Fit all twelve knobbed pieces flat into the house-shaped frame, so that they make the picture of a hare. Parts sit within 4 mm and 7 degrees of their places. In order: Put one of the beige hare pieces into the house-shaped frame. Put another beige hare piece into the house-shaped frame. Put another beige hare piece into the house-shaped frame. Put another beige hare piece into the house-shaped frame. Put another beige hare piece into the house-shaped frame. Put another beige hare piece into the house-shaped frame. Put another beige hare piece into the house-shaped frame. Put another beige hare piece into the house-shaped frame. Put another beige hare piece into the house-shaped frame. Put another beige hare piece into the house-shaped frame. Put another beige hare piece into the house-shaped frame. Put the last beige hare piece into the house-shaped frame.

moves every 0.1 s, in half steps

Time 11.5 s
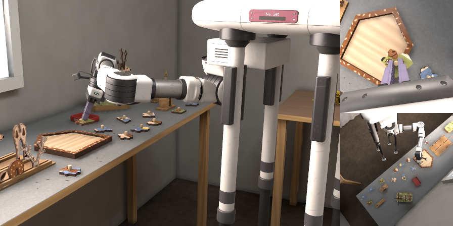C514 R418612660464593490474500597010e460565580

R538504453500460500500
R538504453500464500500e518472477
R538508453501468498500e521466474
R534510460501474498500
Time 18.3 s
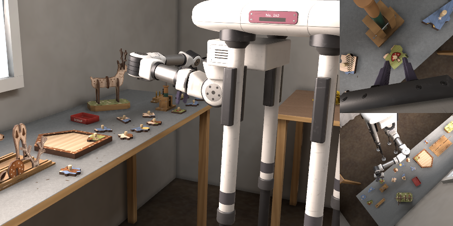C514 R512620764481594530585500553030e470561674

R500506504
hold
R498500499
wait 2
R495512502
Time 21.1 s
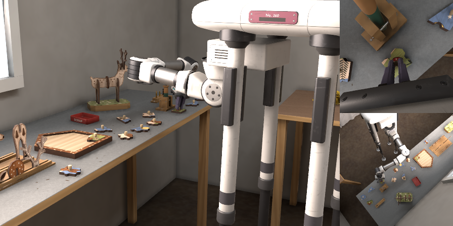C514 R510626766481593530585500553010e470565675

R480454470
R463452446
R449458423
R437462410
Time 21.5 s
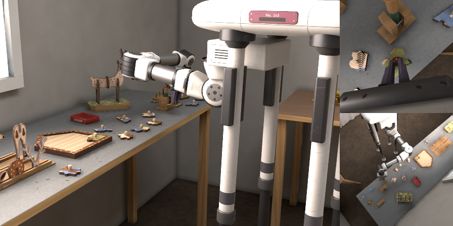C514 R505618758481593531585500553010e463560664

R435468405
R436472403
R434476402
R432478401e471504380
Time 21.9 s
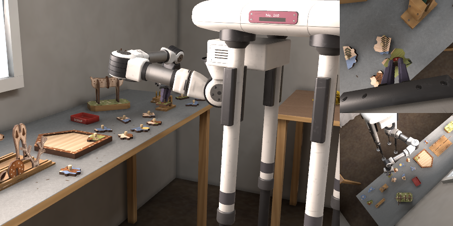C514 R492612739481593531585500553010e455557642

R434482402e479506377
R434486402
R432488401
R433490399
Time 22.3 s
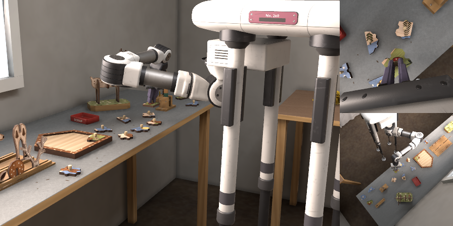C514 R479608719481593531585500553010e452558616

R433494399500498500500
R434496402
R432498401
R432498401
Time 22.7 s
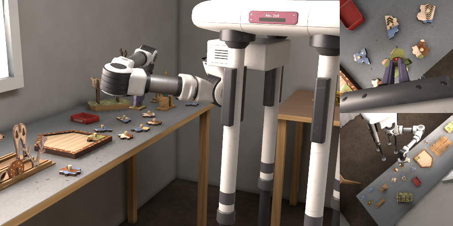C514 R464607696481593531585500553010e457561590

R433500399e545530395
R435502400
R433504399
R433506399
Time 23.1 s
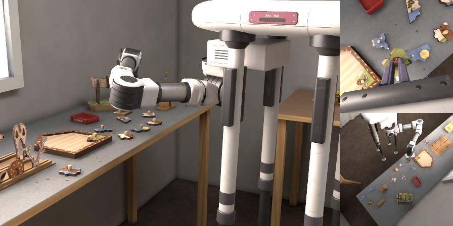C514 R452607678481593531585499553010e467567569

R432506401
R434508402498498499500
R435508400
R433510399499498502500
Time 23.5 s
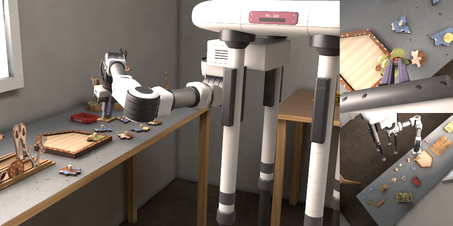C514 R439608658482593530584499553010e478572555

R433512399
R435516400
R435516400
R438518408
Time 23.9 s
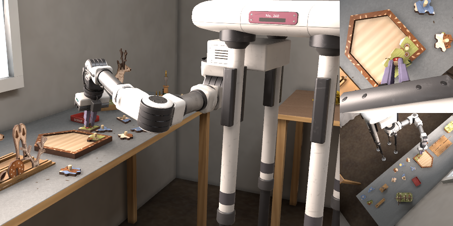C514 R424612635481593531584499554010e488577547

R445518417e520518487
R456518437e515518491
R471518456e508518497
R484518476e505510498
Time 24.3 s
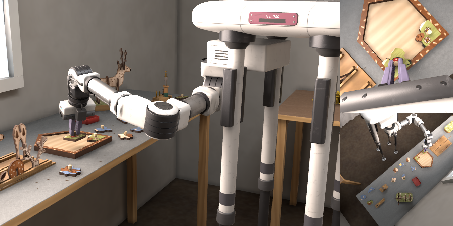C514 R415615621481593531584499554010e491581545

R493516491e503506499
R498512499e500502500
Re500502500
R502502501
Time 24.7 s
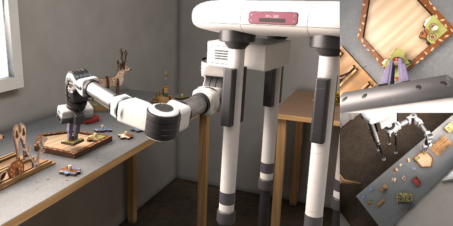C514 R414618620481593530584500554010e492582544

hold
hold
hold
R500502500
R499506502
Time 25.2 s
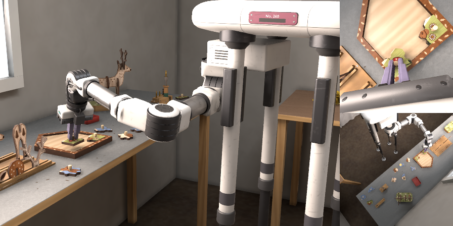C514 R414618620481593531584500554010e492582544

R501510503
R501512503
R502512501
R500512500
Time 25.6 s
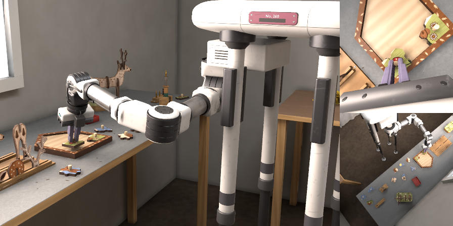C514 R414620620481593531584500554010e492583544

R500512500
R500512500
R500512500
R501512498
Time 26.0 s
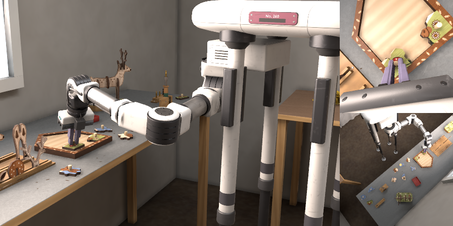C514 R414623620481593530584500554010e492584544

R501510498
R502508496
R500506496
hold
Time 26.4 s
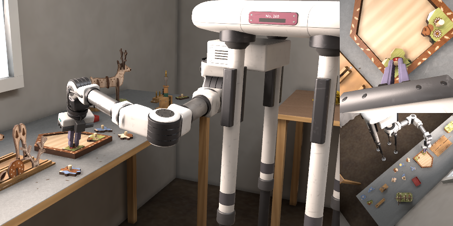C514 R414624619481593531584500554010e493585544

R501504498
hold
hold
R500502500498500499520
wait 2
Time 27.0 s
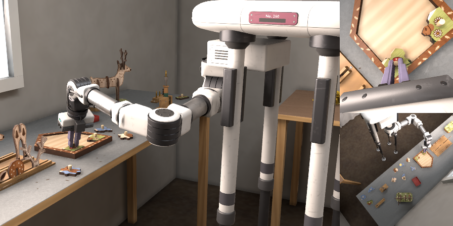C514 R414624619481593530584500554016e493585544

hold
hold
hold
R500492500
R500480500
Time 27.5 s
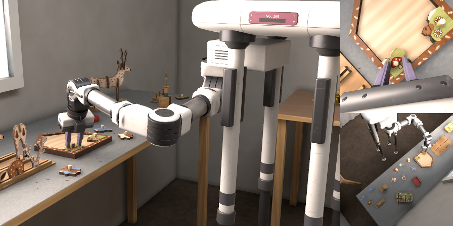C514 R414624619481593530584500554030e493585544

R506466511500502500500
R516460535500508500500
R528460563500514500500
R540470587500520500500
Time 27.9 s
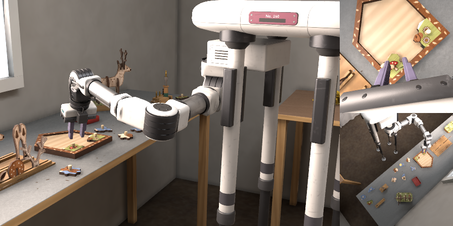C514 R416618624482593530586500551030e490581546

R549478602501524498500
R551484607501528498500
R551488607500532500500
R551492609500534500500
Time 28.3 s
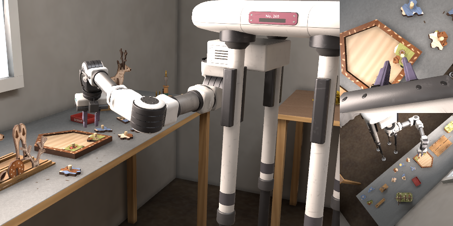C514 R427613647489594533595500532030e480578553

R551492609500536500500e441500560
R551494607500538500500
R551496607502538501500
R551498607500538500500
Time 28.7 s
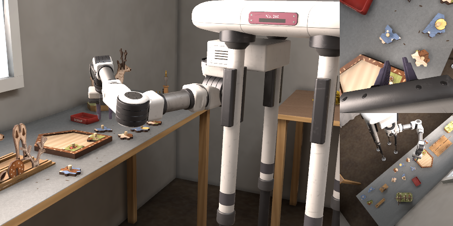C514 R437612669498594535600500507030e468577566

R551498607500540500500
R551500607500540500500
R551502607501540498500
R551504607501540498500
